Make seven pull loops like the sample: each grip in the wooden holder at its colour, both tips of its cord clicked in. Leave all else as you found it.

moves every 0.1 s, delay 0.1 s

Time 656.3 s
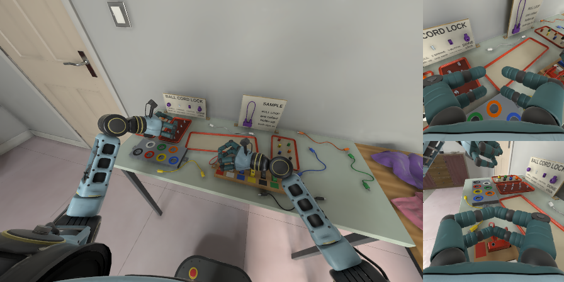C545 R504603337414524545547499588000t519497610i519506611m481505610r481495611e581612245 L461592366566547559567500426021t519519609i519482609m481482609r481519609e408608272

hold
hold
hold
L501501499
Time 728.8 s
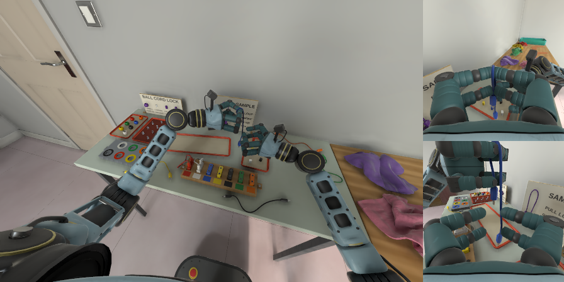C545 R528588345419503559559500581020t519482609i519518609m481520609r481480609e591611243 L528570350598503517517500402000t519504607i519495608m481493610r481507610e431607290

R500505500m500499500r500501500
R500510499
R500514499
R500516499
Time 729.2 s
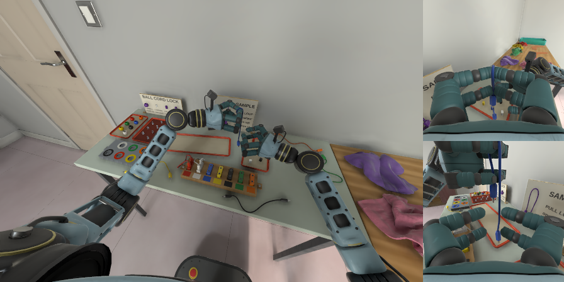C545 R528589345419503559559500581021t519481609i519518609m481519609r481481609e591612243 L528570350598503517517500402000t519504607i519495608m481493610r481507610e431607290

R500516499
R500516499
R500514499
R499511499
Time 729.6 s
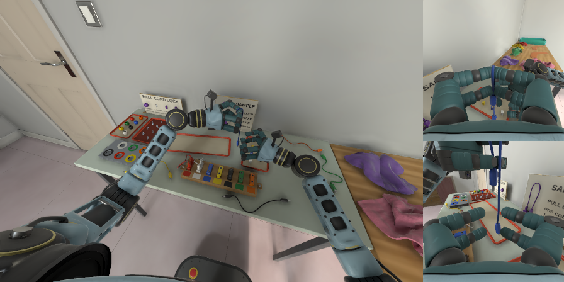C545 R528594345419503559559500581021t519481609i519518609m481519609r481481609e589613241 L528570350598503517517500402000t519504607i519495608m481493610r481507610e431607290

R499507499
hold
hold
hold
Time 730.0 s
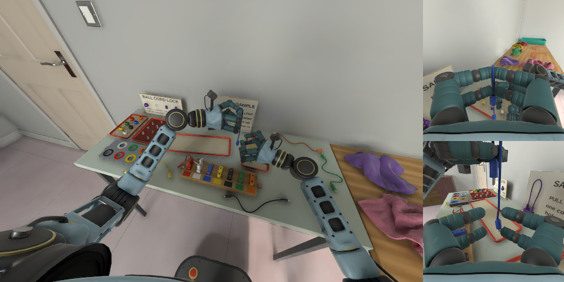C545 R527597345419503559559500581021t519481609i519518609m481519609r481481609e588614240 L528570350598503517517500402000t519504607i519495608m481493610r481507610e431607290

hold
hold
hold
hold
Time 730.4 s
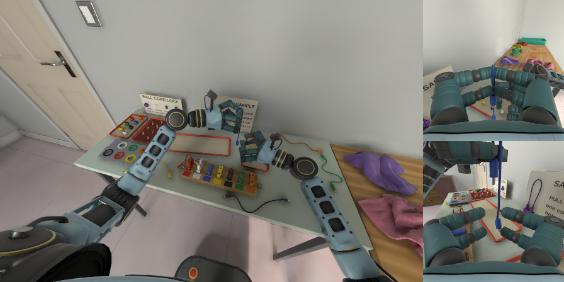C545 R527597345419503559559500581021t519481609i519518609m481519609r481481609e588614240 L528570350598503517517500402000t519504607i519495608m481493610r481507610e431607290

hold
hold
hold
hold
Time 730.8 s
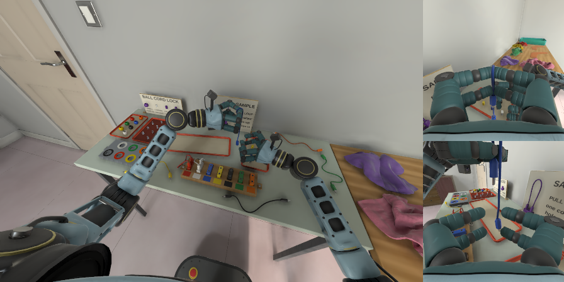C545 R527597345419503559559500581021t519481609i519518609m481519609r481481609e588614240 L528570350598503517517500402000t519504607i519495608m481493610r481507610e431607290

hold
hold
R499498503
R497495506
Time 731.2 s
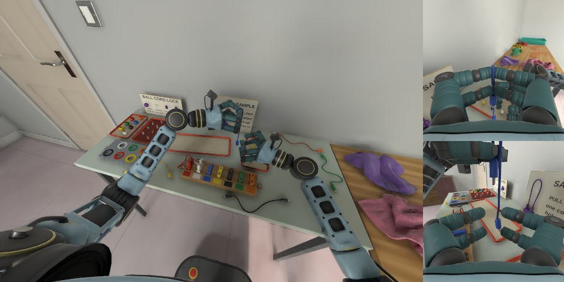C545 R527597345419503559559500581021t519481609i519518609m481519609r481481609e588614240 L528570350598503517517500402000t519504607i519495608m481493610r481507610e431607290

R495493509
R494493510
R492495510
R491497509
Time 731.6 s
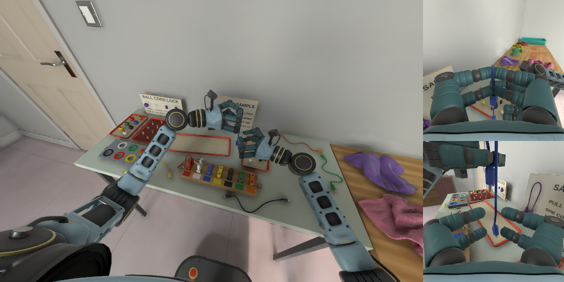C545 R526594348419503559559500581021t519481609i519518609m481519609r481481609e588613244 L528570350598503517517500402000t519504607i519495608m481493610r481507610e431607290

R491499507
R492500505
hold
hold
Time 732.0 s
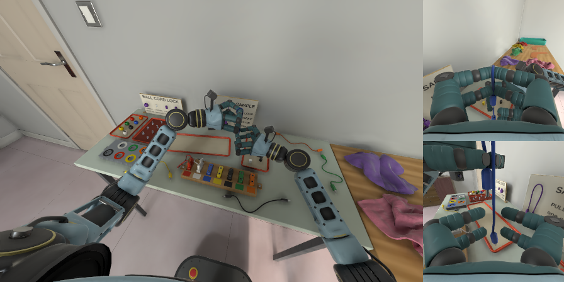C546 R523594351419503559559500581021t519481609i519518609m481519609r481481609e586612247 L528570350598503517517500402000t519504607i519495608m481493610r481507610e431607290

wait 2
R499500500
R497500500
R497500501
R497501500
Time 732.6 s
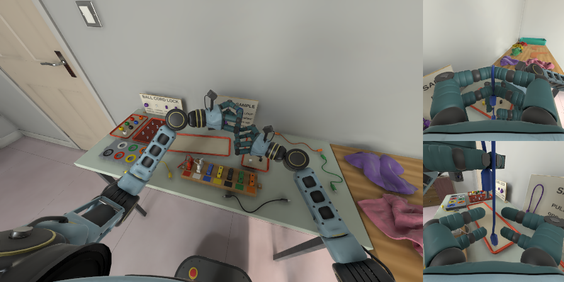C545 R523594351419503559559500581021t519481609i519518609m481519609r481481609e585612247 L528570350598503517517500402000t519504607i519495608m481493610r481507610e431607290

R498501500
hold
hold
hold
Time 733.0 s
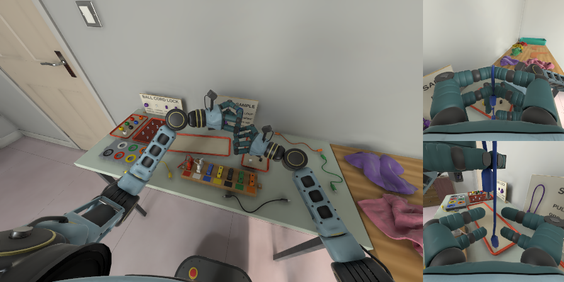C546 R522594352419503559559500581021t519481609i519518609m481519609r481481609e585612248 L528570350598503517517500402000t519504607i519495608m481493610r481507610e431607290

R501500499
R502501498
hold
hold
R500500499
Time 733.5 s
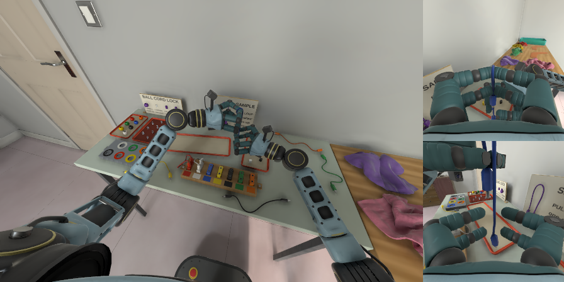C545 R522594351419503559559500581021t519481609i519518609m481519609r481481609e585612247 L528570350598503517517500402000t519504607i519495608m481493610r481507610e431607290

hold
hold
Rt500505500i500495500m500495500r500505500
hold
Rt500505500i500495500r500505500
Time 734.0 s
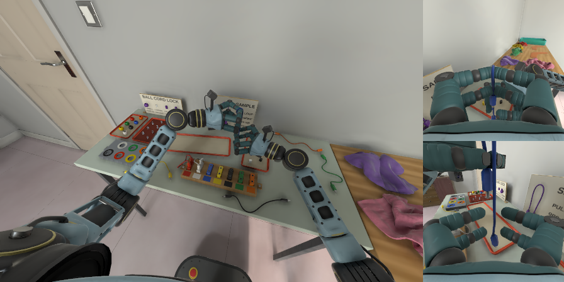C545 R522594351419503559559500581020t519482609i519518609m481518609r481482609e585612247 L528570350598503517517500402000t519504607i519495608m481493610r481507610e431607290

Rt500505500i500495500m500495500r500505500
Rt500505500i500495500m500495500r500505500
Rt500505500i500495500r500505500
Rt500505500i500495500m500495500r500505500
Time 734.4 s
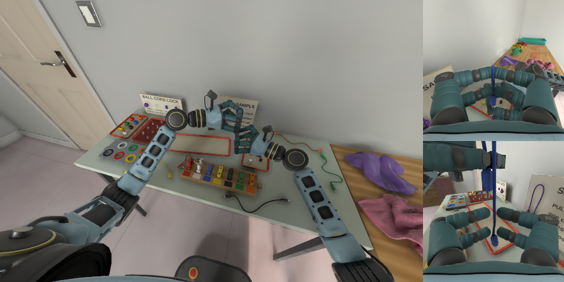C545 R522594351419503559559500581006t519489609i519512609m481512609r481488609e585612247 L528570350598503517517500402000t519504607i519495608m481493610r481507610e431607290

Rt500505500i500495500m500495500r500505500
R503500496500500499500t500505500i500495500m500495500r500505500 L497503499500500501500
R508499491499500498500t500500499i500499499m500495500r500505500 L492508498500500502500
R514499483498500496500t500504496i500494495m500495496r500505496 L486516496499499504500
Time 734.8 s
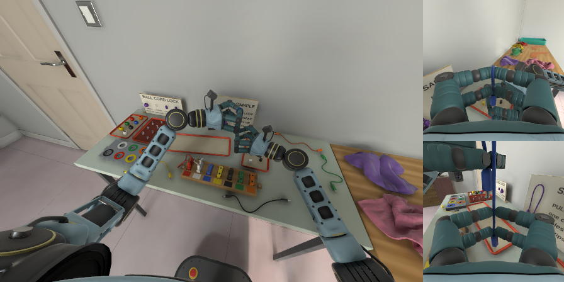C545 R522594351419504559559500581001t519492611i519509611m481509610r481492610e585612247 L528570350598503517517500402000t519504607i519495608m481493610r481507610e431607290

R520498476496501495500t500510491i500486488m500487489r500513489 L481524493499499506500
R520497472495501494500t500514488i500480482m500481481r500519481 L481529490498498508500
R518496471495501493500t500515487i500479480m500480480r500520480 L483532488498499509500
R512496472495501493500m500481481 L488533487498499509500
